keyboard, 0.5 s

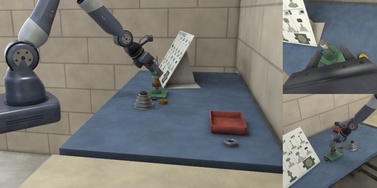R 64 267 1350, 64 70 31, 44 -1 -90, 69. Base. Camera 382, 0 27 96, 100 1 0

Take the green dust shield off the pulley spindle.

> x27
